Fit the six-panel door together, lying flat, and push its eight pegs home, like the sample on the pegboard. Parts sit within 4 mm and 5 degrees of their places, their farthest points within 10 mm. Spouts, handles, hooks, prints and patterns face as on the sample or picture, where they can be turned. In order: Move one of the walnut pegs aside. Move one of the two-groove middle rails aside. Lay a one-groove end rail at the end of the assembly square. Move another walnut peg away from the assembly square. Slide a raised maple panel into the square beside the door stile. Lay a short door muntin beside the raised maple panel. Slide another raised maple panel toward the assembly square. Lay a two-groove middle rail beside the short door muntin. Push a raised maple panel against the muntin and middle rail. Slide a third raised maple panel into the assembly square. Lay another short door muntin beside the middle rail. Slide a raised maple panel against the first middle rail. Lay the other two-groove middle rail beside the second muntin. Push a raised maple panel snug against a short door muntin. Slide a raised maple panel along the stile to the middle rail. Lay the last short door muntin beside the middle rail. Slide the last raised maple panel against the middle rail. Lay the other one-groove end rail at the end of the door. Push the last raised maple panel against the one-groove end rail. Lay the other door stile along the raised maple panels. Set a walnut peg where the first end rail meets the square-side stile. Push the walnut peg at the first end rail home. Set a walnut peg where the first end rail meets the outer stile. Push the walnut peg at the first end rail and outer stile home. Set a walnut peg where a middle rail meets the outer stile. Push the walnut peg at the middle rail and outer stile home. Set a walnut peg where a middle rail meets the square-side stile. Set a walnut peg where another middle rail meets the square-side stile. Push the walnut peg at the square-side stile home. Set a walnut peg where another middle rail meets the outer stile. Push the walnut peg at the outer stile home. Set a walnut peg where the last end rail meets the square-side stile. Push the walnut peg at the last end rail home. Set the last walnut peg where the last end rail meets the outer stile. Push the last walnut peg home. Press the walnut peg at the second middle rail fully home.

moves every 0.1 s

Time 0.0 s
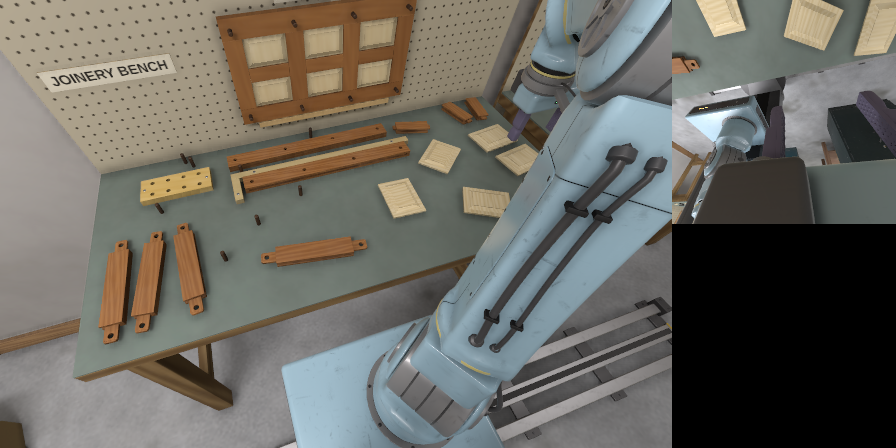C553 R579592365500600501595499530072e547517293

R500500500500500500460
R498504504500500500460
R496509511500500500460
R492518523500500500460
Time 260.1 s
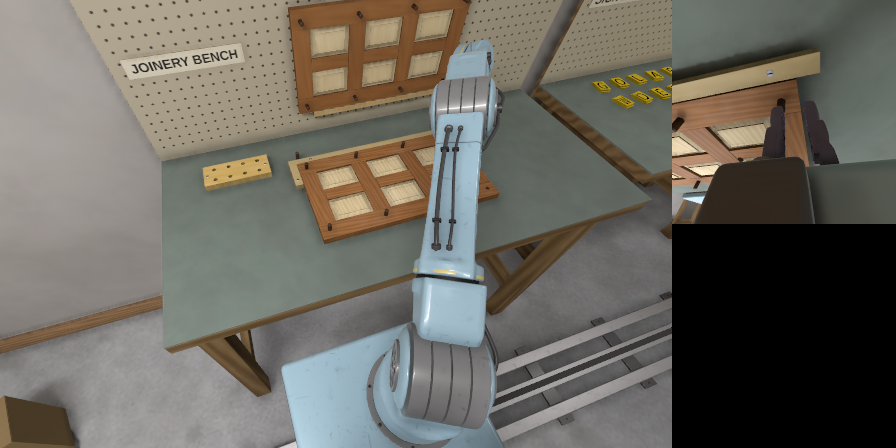C553 R582647442501600503595498531020e552580367

R498532494
R502532495
R504532497
R504532500
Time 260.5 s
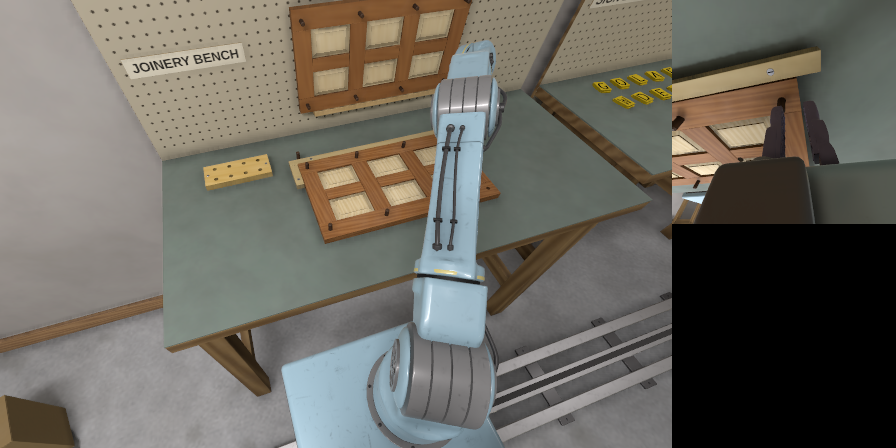C553 R582647442500600503595499531020e552579367

R504532503
R502532504
R499532505
R496532504498500500500
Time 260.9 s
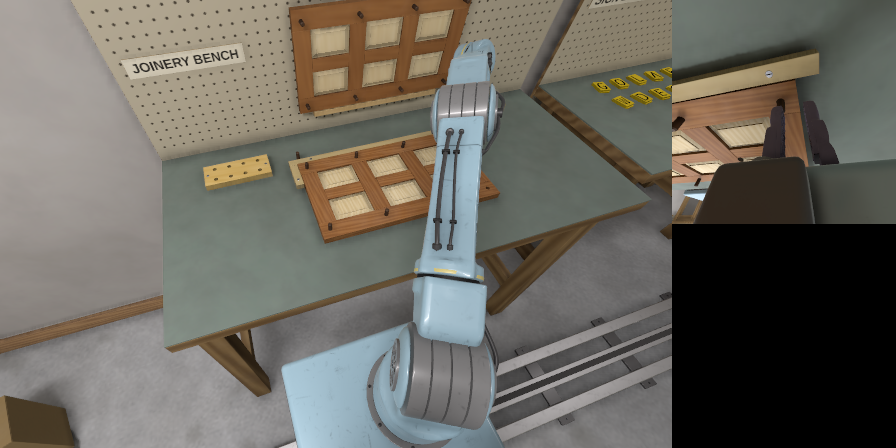C553 R582647443500600501595500531020e553583368

R495532502
R496532500
R498532499
R499532499
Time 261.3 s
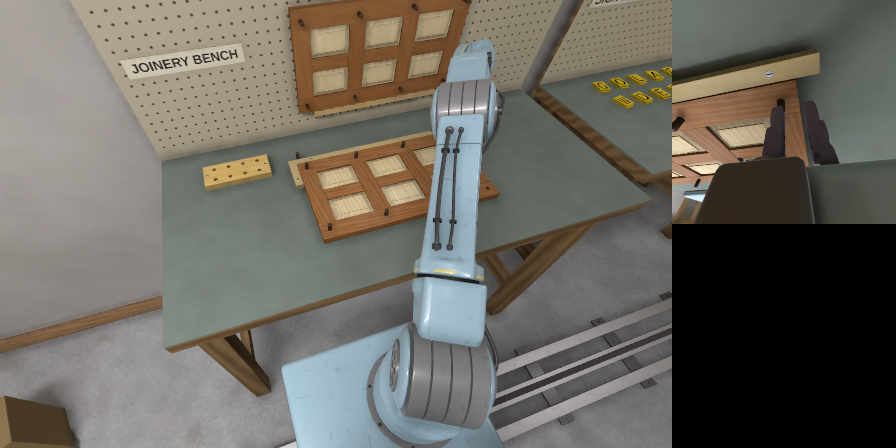C553 R582647442500600502595499531020e552581368

hold
hold
R499523499498500501500
R499514500499500501500
R499501500
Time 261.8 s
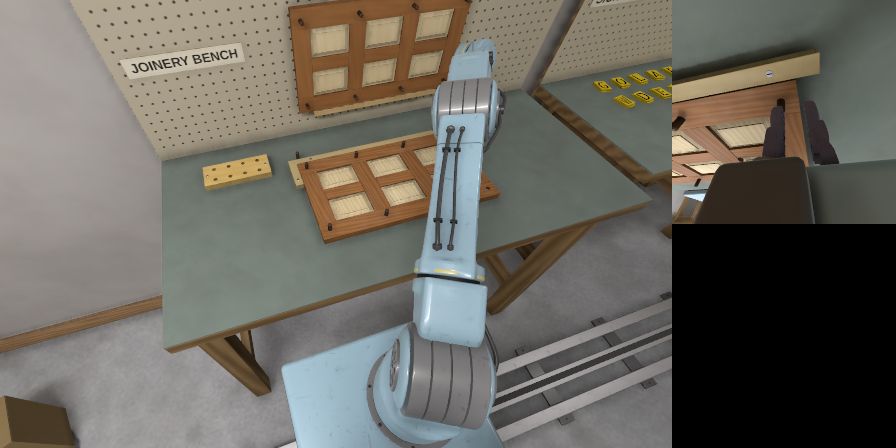C553 R582647442500600502595500531020e552580367

R497490500500500500500
R488486498
R477491495
R461498493
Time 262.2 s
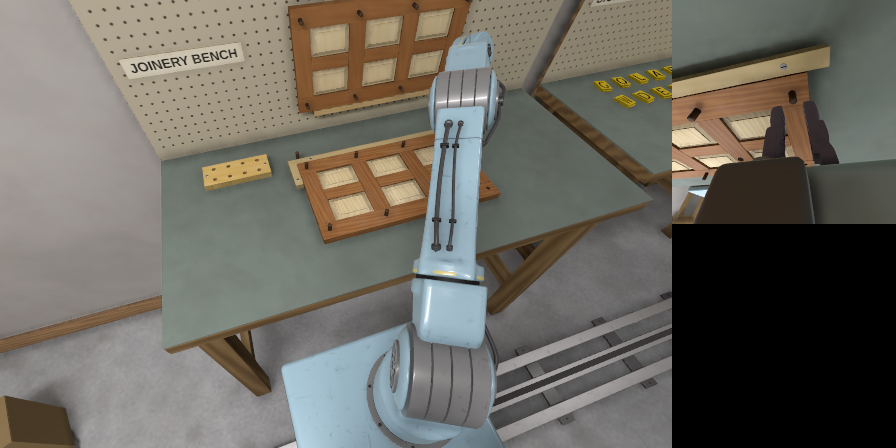C553 R576643440500600502595500531020e548575365

R450500490
R443500488e460477493
R442501488
R442501488499500500500
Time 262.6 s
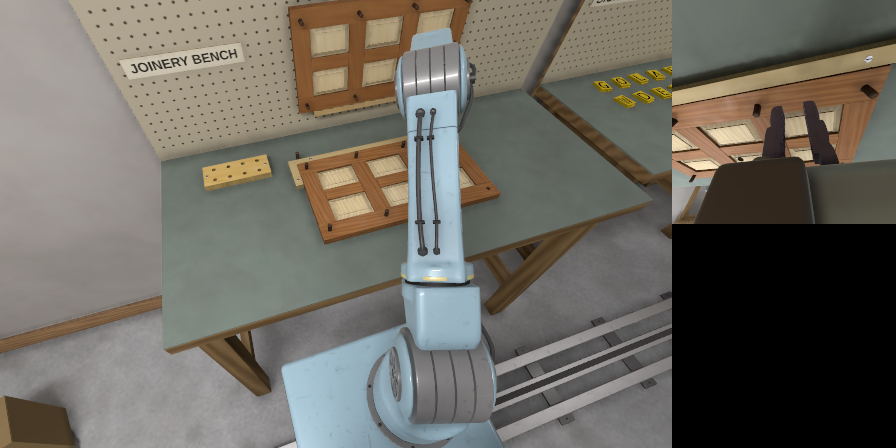C553 R553644436500600502595500531020e532564361

R441500488
R442500489
R442501488
R442501488
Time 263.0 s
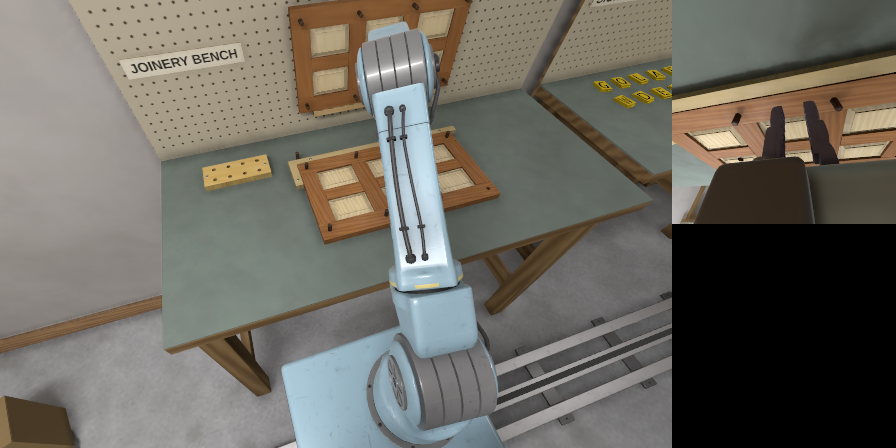C553 R527643431499600502595500531020e517559356

R442501488499500499500
R442500488
R442500488
R442500488
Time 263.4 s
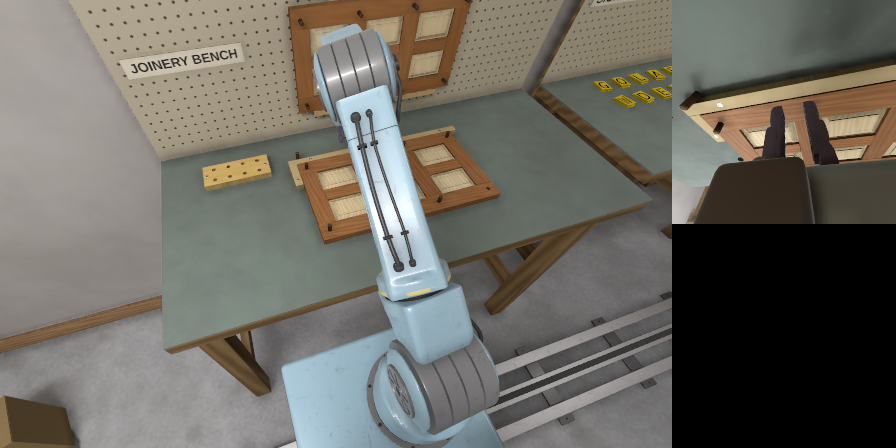C553 R501643426500600501595500531020e503558351

R442501489e468505490
R445501489e469507491
R451501490e474507492
R463503492499500501500
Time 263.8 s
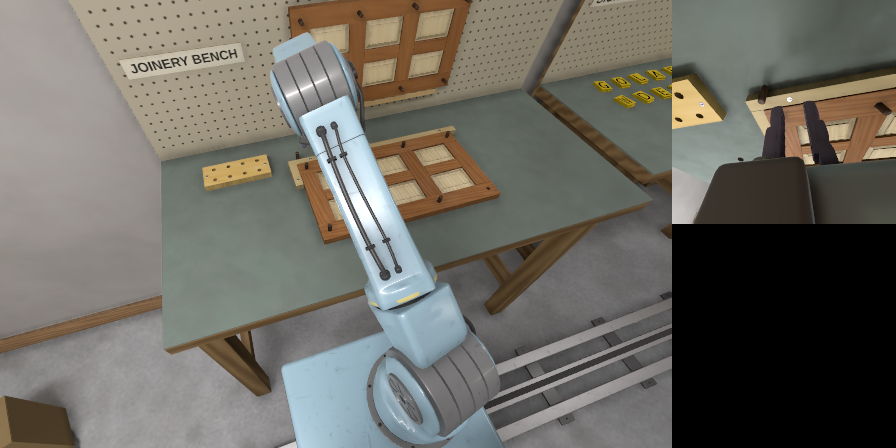C553 R477643421500600501595500531020e490560347

R477505495
R489503499
hold
R500501500
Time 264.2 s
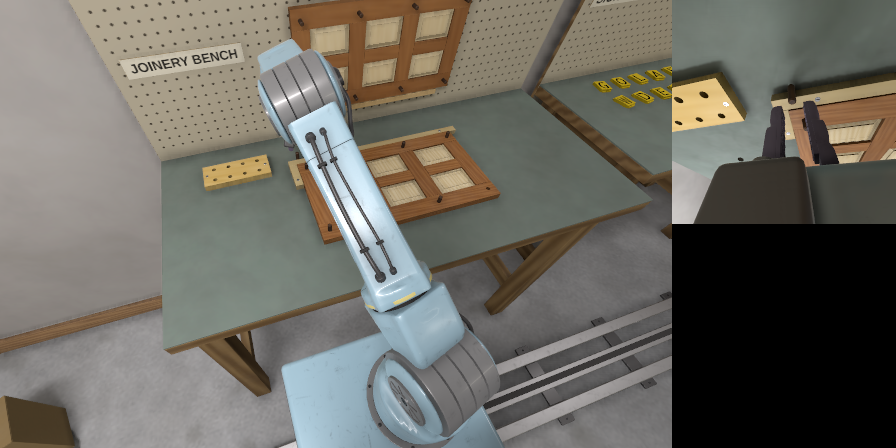C553 R471645420499600500595500531020e488562347

hold
hold
hold
R501507500500500499500
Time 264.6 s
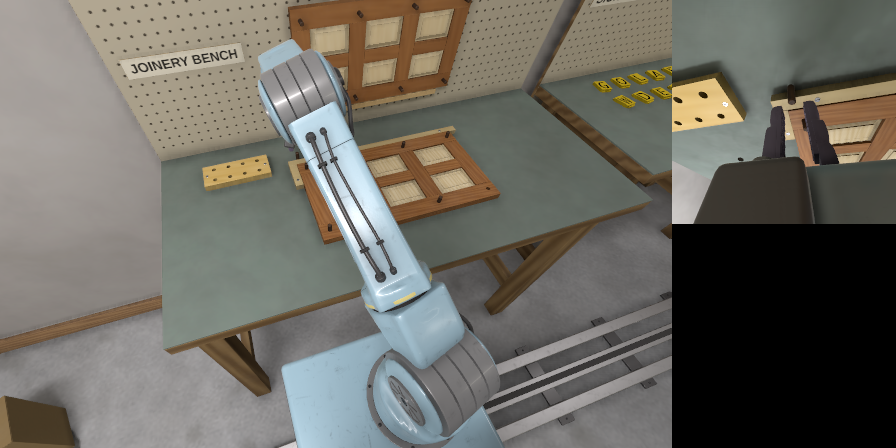C553 R471645420499600500595500531020e488562347

R501514500
R501517500
R502514501
R502509501
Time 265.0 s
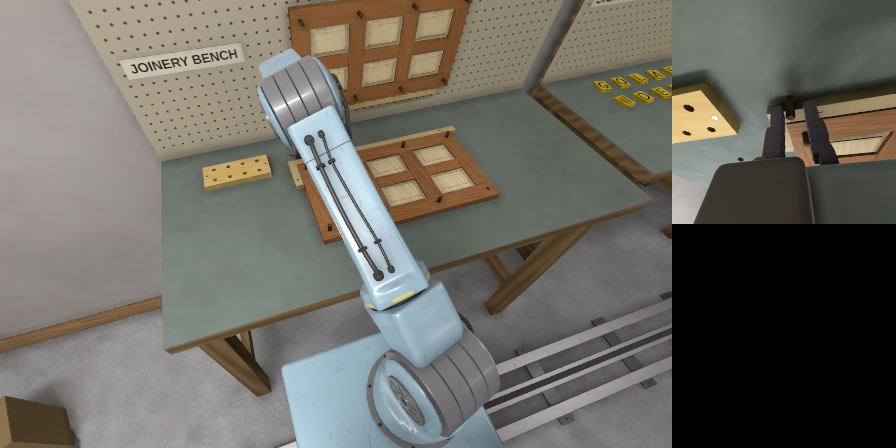C553 R471652420500600500595500531020e487565348

hold
hold
hold
R500500500500500500480
hold
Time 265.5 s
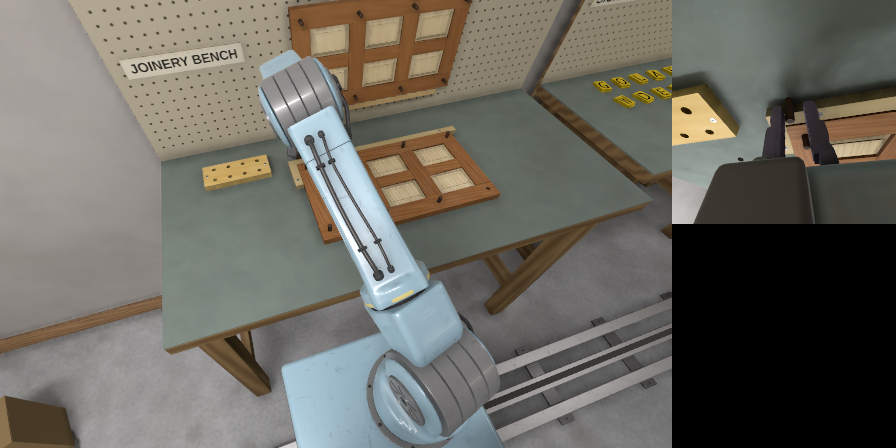C553 R471652420500600500595500531020e487565348

hold
hold
hold
hold
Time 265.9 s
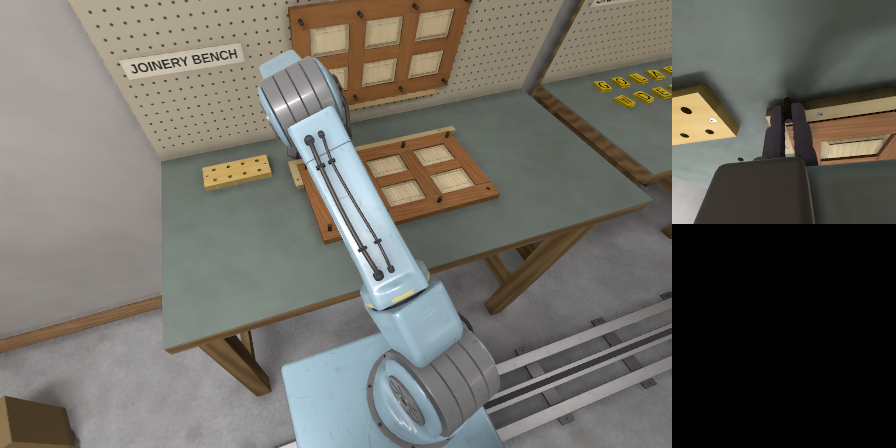C553 R471652420500600500595500531008e487565348

hold
hold
R500491500
R501481500
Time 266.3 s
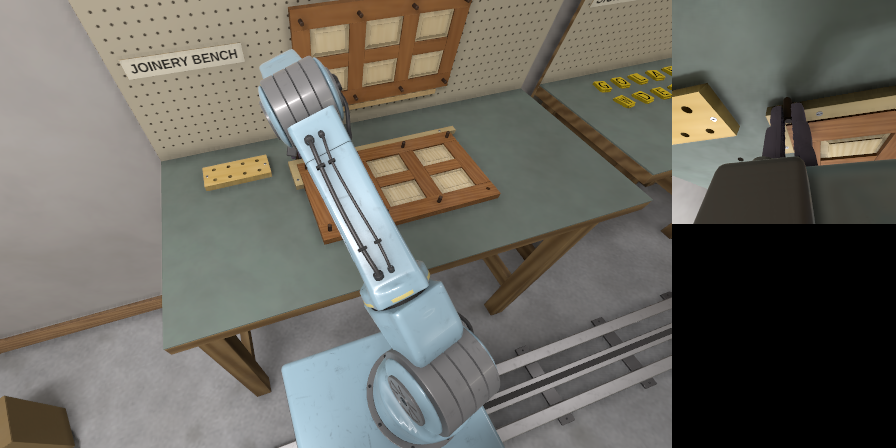C553 R471652420500600500595500531008e487564348

R507473498
R516472496
R533480492
R548491489
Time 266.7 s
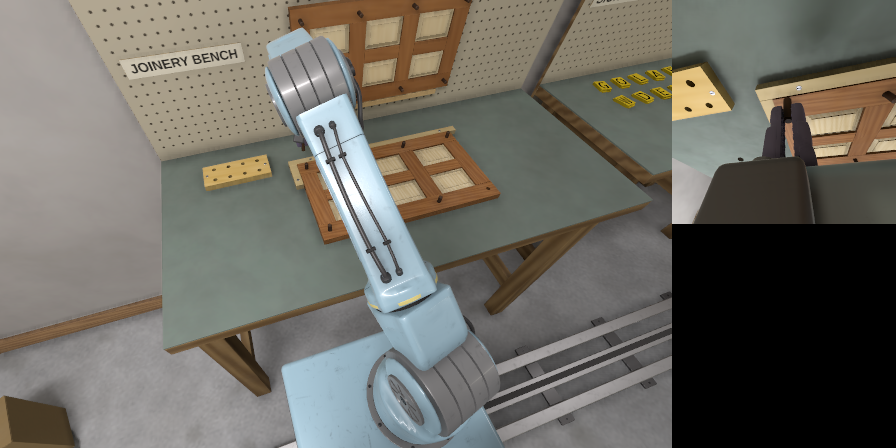C553 R479640418500600500595500531008e492556344

R556498487
R559500486
R559500486e525482494
R560500486
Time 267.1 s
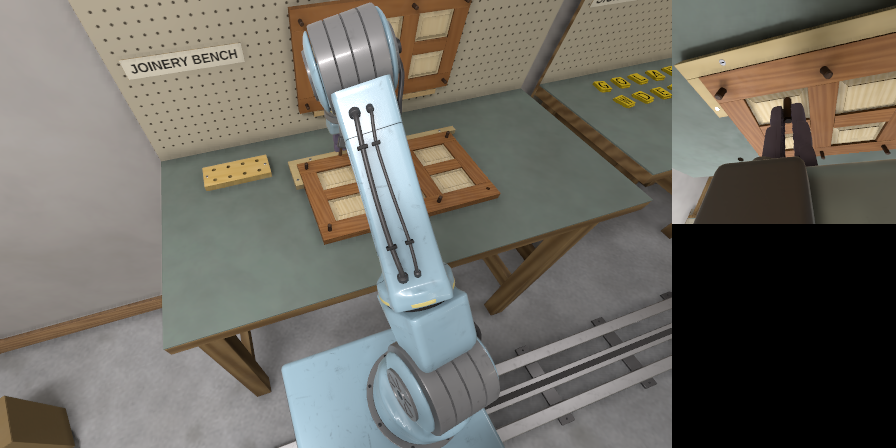C553 R501639413500600500595500531008e504546342

R561500486
R561500486
R559500486
R560500485
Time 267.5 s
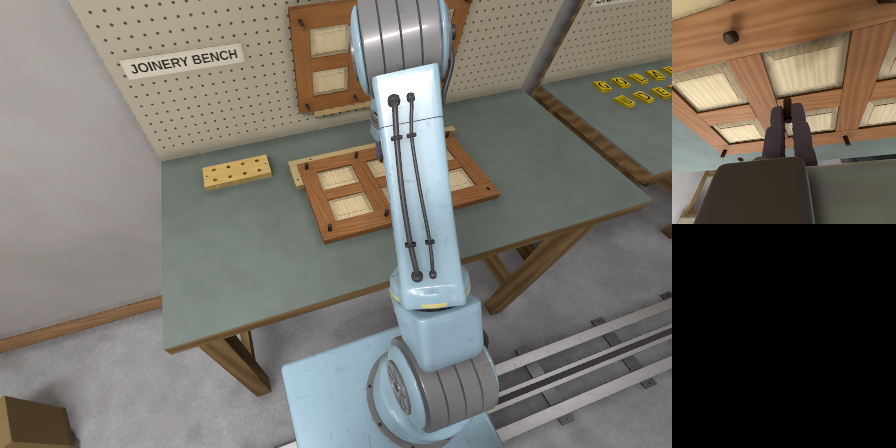C553 R531639405500600500595500531008e518541340

R561500486
R559499486
R560500486
R560500486
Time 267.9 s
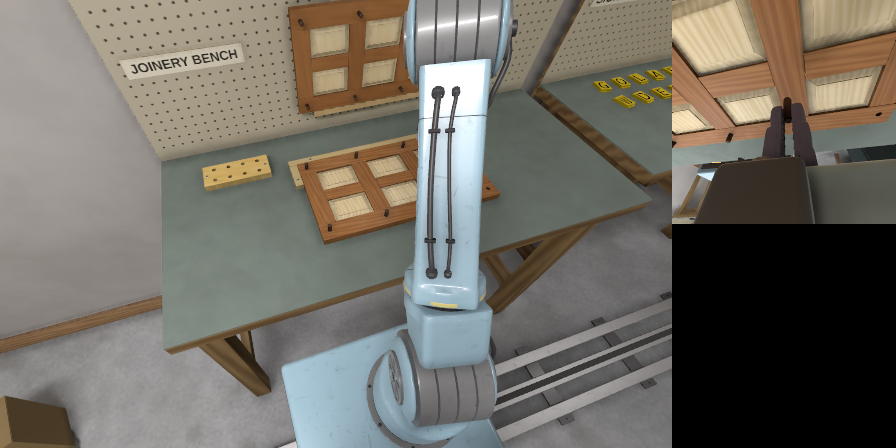C553 R558639399500600500595500531008e532539340

R560500486
R559500486e530503500
R556503487e529505501
R552506488e529507502
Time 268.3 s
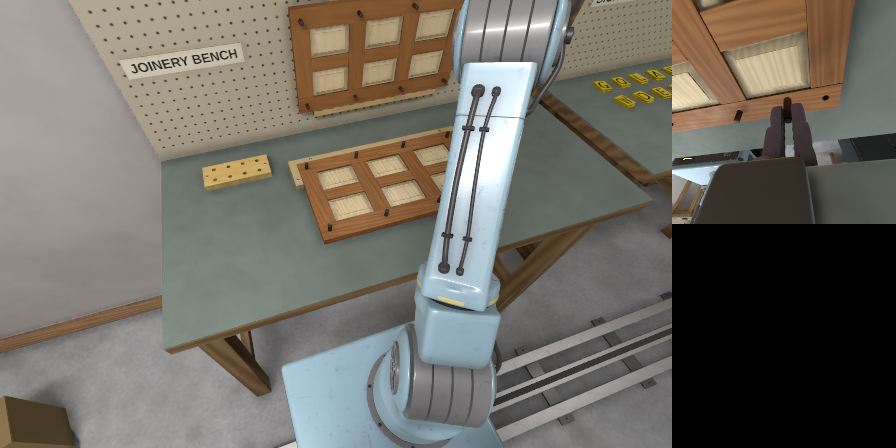C553 R581639393501600500595499531008e546540339

R538508492e523507503
R522508495e514506503
R510505498e506504502
R504502499e502501501
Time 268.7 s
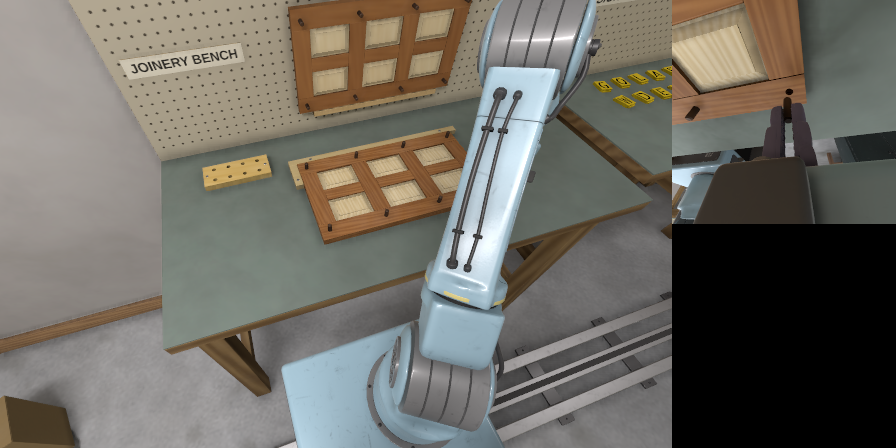C553 R596643390501600500595499531008e553542340

hold
hold
R500508500501500501500
R500514500
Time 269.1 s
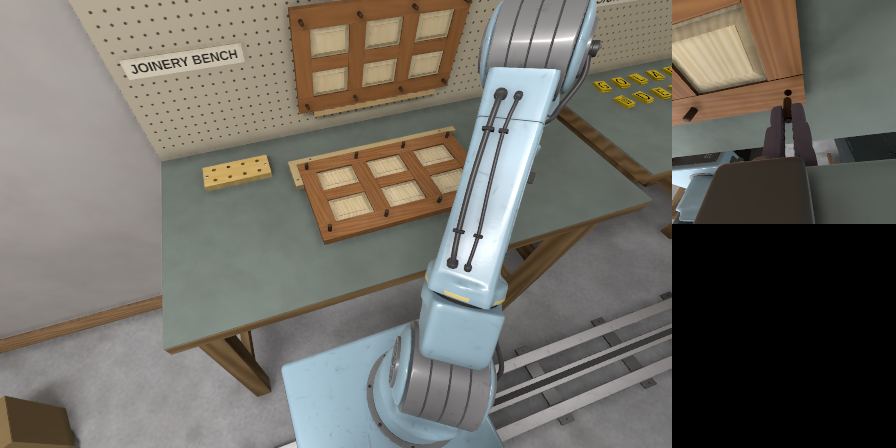C553 R596643390501600500595499531008e554543341

R501515500
R500514500
R500513500
R499516500
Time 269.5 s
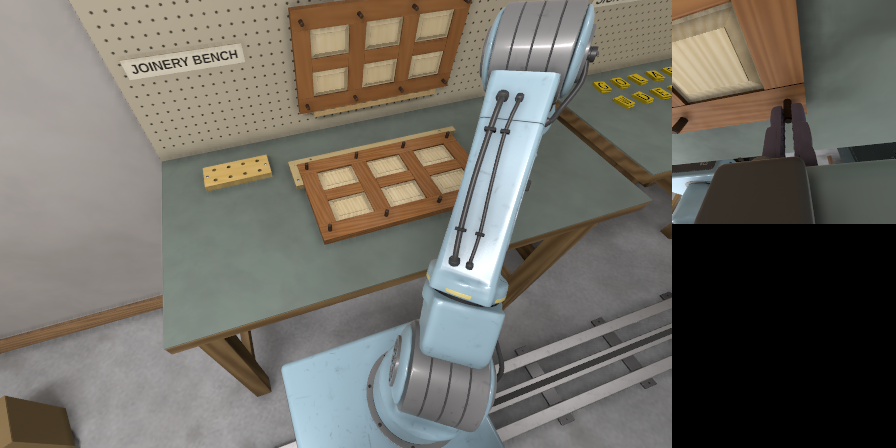C553 R596649390500600501595499531008e555545343

R499515499
hold
hold
hold
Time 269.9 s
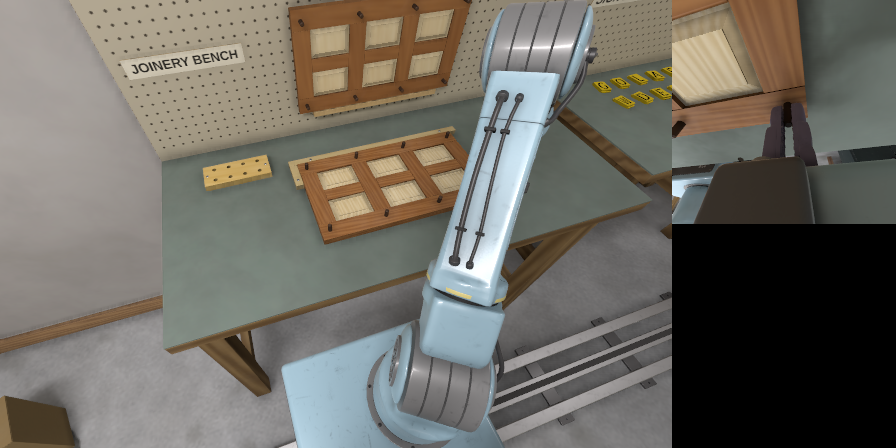C553 R596650390501600502595499531008e556545343

R499505500499500501512
R500502500
R501498500
hold
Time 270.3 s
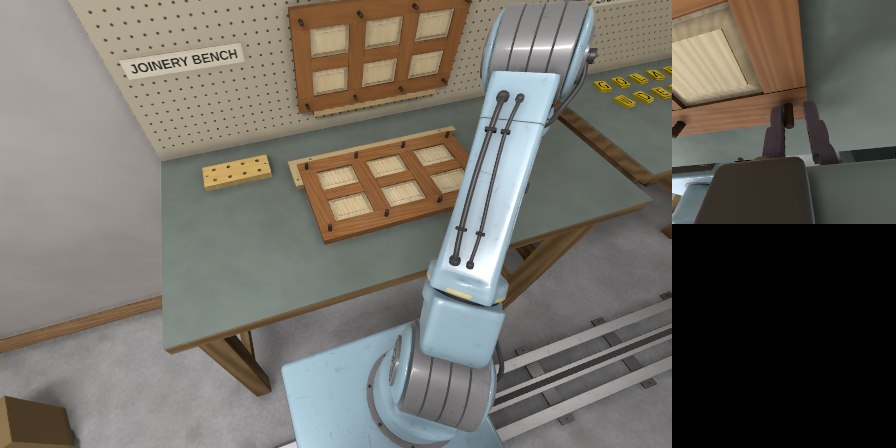C553 R596650390500600501595500531020e556546343

hold
hold
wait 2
R499489500
R499480500
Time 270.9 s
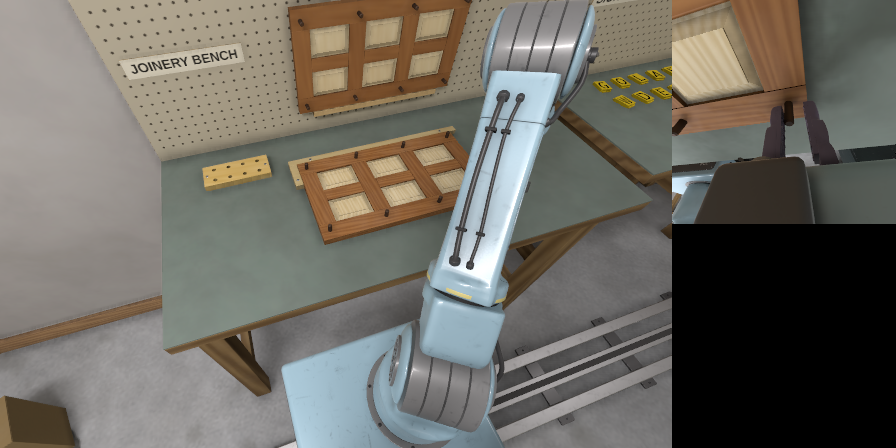C553 R596648389500600501595500531020e555545342

R503483501
R507494502
R506505501
R501512500
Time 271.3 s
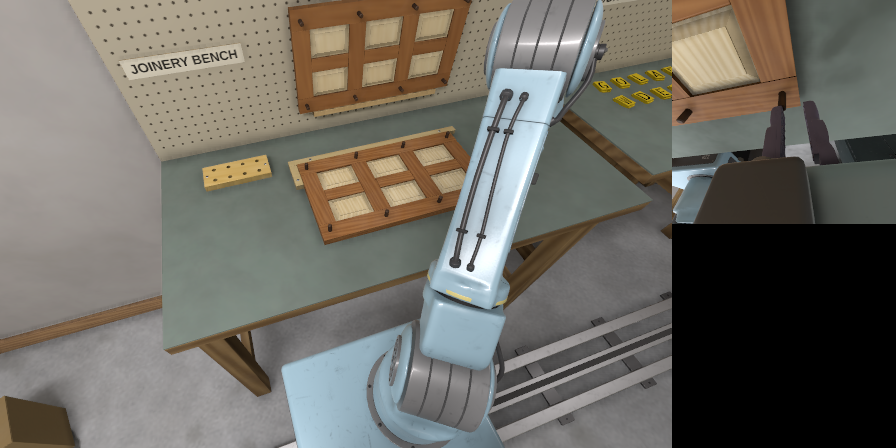C553 R598645390500600501595500531020e556544341

R499514500
R499517500
R499520499
R499522498
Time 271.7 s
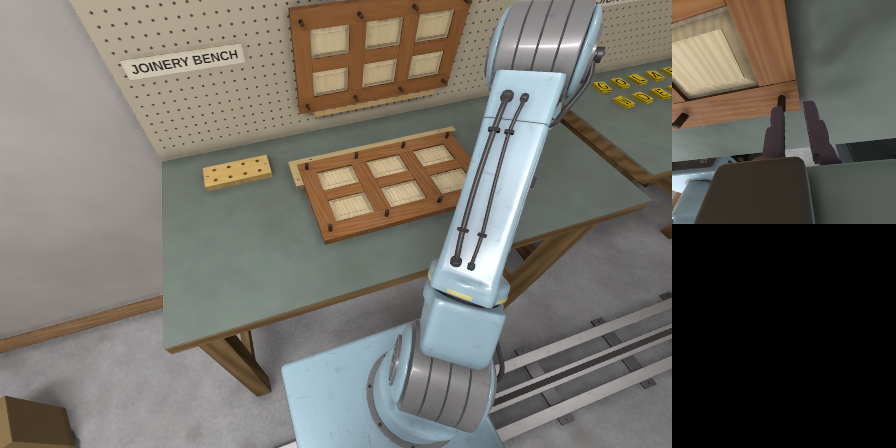C553 R598647390500600502595499531020e556545342

R499522499
R499522499
R499522499
hold
hold
